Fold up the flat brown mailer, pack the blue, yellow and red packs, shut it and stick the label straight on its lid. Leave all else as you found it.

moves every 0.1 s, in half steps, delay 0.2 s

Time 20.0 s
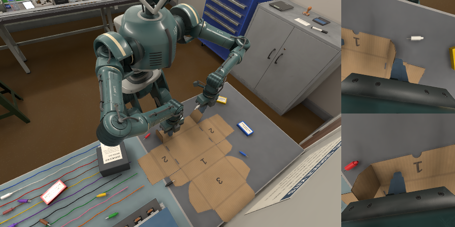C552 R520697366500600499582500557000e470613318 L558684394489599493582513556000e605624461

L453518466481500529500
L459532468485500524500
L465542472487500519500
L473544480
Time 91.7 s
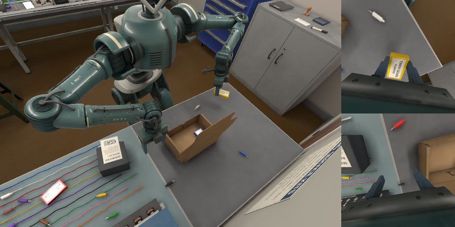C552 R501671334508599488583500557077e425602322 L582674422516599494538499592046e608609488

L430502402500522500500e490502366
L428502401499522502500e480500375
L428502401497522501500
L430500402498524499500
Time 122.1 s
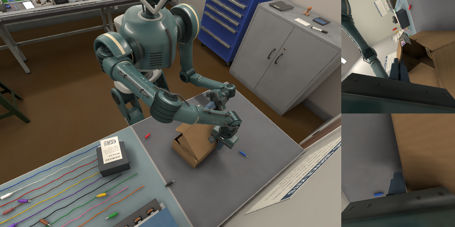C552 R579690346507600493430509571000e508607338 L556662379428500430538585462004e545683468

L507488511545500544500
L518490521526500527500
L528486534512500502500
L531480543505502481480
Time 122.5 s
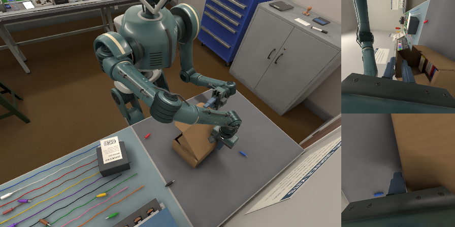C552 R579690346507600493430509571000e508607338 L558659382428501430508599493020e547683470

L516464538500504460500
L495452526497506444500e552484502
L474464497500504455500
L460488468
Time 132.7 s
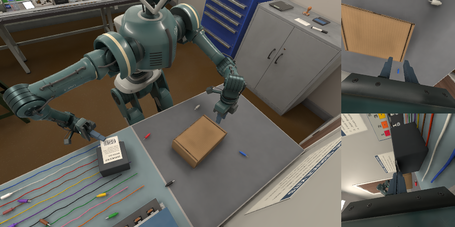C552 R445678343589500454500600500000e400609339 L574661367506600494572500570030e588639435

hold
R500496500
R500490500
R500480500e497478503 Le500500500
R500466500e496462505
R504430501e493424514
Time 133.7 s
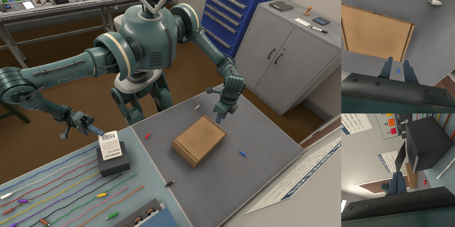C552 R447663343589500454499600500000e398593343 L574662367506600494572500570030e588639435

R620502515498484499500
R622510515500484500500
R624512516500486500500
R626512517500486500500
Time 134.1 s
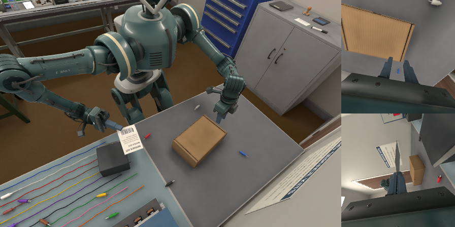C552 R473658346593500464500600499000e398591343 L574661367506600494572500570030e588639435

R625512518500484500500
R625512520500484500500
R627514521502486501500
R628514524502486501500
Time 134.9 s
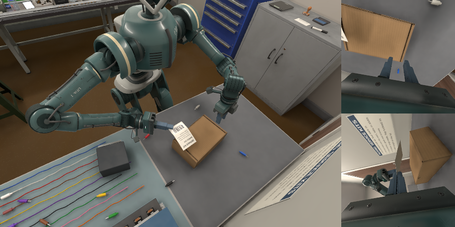C552 R527662355599500485500600499000e417630330 L574661367506600494572500570030e588639435

R564532517499492502500
R533530508
R512524502
R502514501
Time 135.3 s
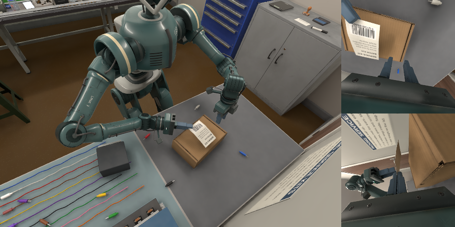C552 R545667359600500493500600499000e430639327 L574662367506600494572500570030e588639435

hold
hold
R501504503501500503500 L478506468503500503500e494472475
R500510504500500504500 L457514437506502507500e484448450
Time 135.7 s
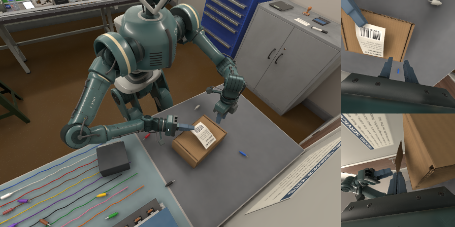C552 R545669359600500492500600499000e431640327 L574661367506600494572500570030e588639435

R499512504500500506500 L452518427508502507500e475438440
R498512506500500506500 L457526433508500507500e468446443
R500508506500500506500 L466546447e467476458
R500512506502500507500 L477566464503500503500
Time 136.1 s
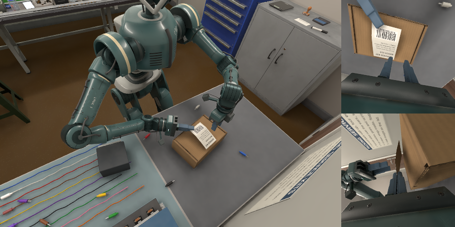C552 R545671360600504492496600499000e431640328 L566665354502600499572499569030e582627424

R499524504503500516500 L489566483501500503500
R496534500502500522500 L498554495
R496524500501500515500 L500536500
R498508499500498504510 L500522500
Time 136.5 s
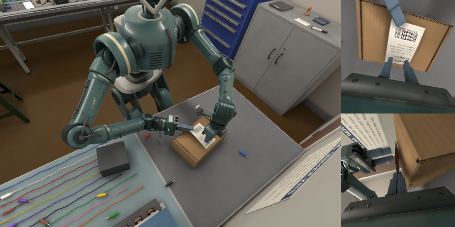C552 R545675361599513492487599501000e432640327 L562677348500600501572499569030e577630420

R500502500499500502508
R498502499
R492502499
R477500500
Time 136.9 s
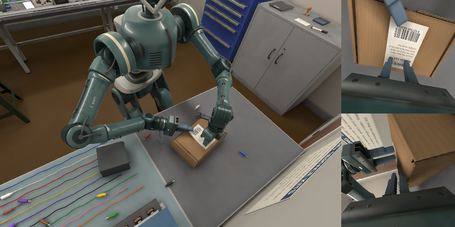C552 R545676361598517492483599500006e432639327 L562681348500600501572500569030e577631421

R439500503500500504500
R418502508502500507494
R455518524
R511538538
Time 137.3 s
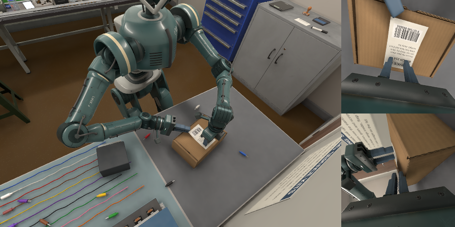C552 R536676361598519492481598501002e423634328 L562681348500600501572500569030e577631421

R538548546
R539546544
R528528521
R520510497
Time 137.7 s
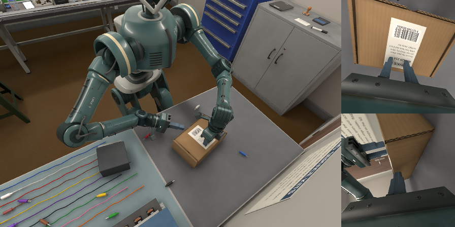C552 R538684370598520493480598501000e432645330 L562681348500600501572500569030e577631421

R510502491
hold
R501500498
R501500498
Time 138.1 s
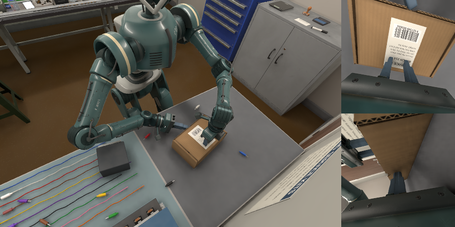C552 R541686370598520493480598501000e434647330 L562681348500600501572500569030e577631421

hold
L496506505
L489506513
L476506523
L469506531
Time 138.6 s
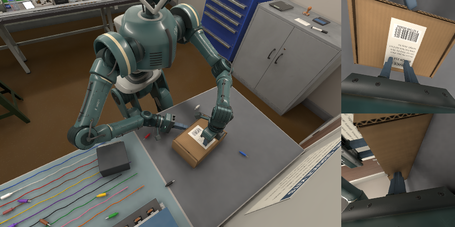C552 R541686370598521493479598501000e434647330 L561681349500600500572500570030e578632422

L468506535
L468506535
L466506534
L466506534
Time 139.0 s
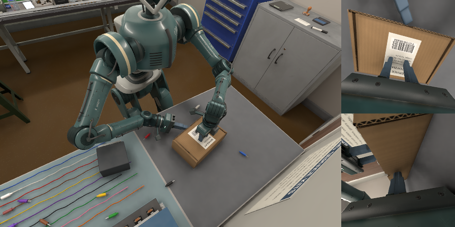C552 R541687370598521493479598501000e434647330 L556681354501600500572500570030e580635424

L469504533
L469504531
L476504525
L486504516
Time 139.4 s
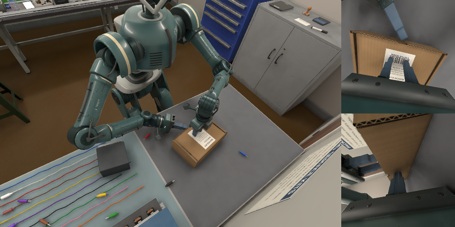C552 R541687370598521493479598501000e434647330 L549681362500600500572500570030e581639428

L492504510
hold
hold
hold
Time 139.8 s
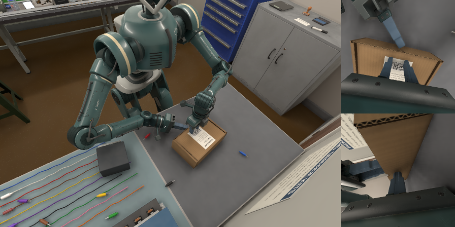C552 R541686370598521493479598501000e434647330 L547681364500600500572500570030e581640429

R492496505500498500500 L502488501e508482496
R479490509 L504470501e517460494
R462478505501494498500 L519444507499500497500e533438502
R451466495501492496540 L534428517495500496515e544430514
R448458485501490496540 L550430527493500495500e552428532
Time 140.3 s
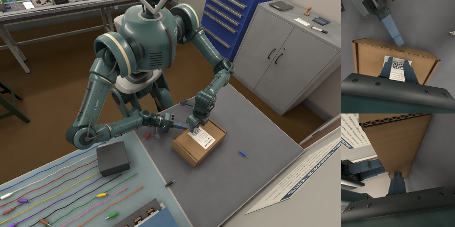C552 R538685371598520494480598501000e430644330 L547677365500600501572499569030e585632429

R450456479500490496540 L560442533494500493500e552436545
R452456474500490496536 L569452538492500493500e546456553
R456456475500490496500 L569458538492500493500
R465464479500492496500 L557468532494500493500
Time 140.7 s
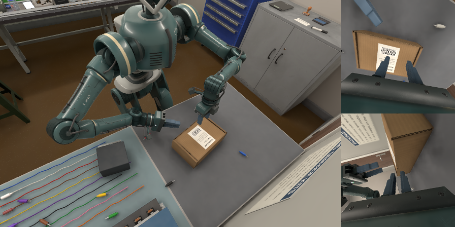C552 R527676368598517501483598500023e416629330 L559663370505600496572500569045e596619438

R474474484501494496500 L542476524496500494500
R483484489 L527484514
R489490494501498498500 L518490509499500497500
R495494496
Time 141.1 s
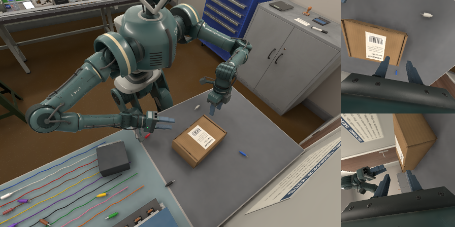C552 R520669364599515506485599499045e410620332 L569657376509599491572500569045e601617445

hold
L500500500
hold
hold
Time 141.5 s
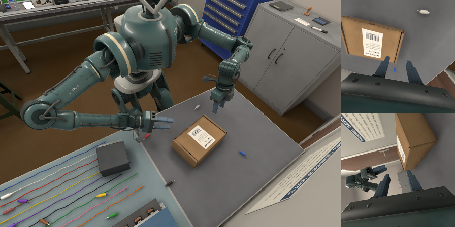C552 R519668363599514507486599499045e408618332 L572656377510599490572500569045e602617447

hold
hold
hold
hold
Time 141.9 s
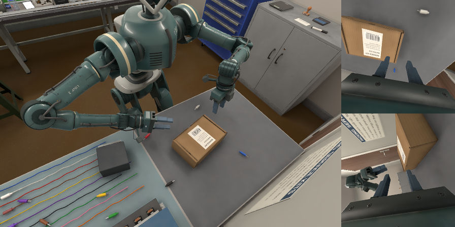C552 R519668363599514507486599499045e408618332 L572656378510599490572500569045e602616447

hold
hold
hold
hold
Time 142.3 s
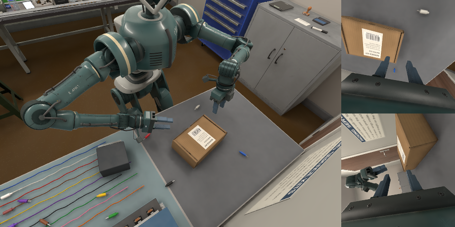C552 R519668363599514507486599499045e408618332 L572656378510599490572500570045e602616447

done
